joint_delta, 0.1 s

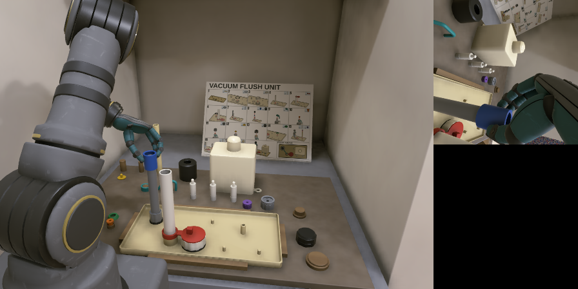R joints 13 35 46 102 -69 93 86, 439 18 211, -42 -47 -78, 73 -68 1, 25, tips 13 20 104, 18 57 105, 4 58 106. Torso joints 573. Base. Camera -222 -237 541, 91 12 -40, 13 -99 0

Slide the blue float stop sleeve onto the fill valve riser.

R487558482509466481552485t501513497i499492498m500493498 B500500500
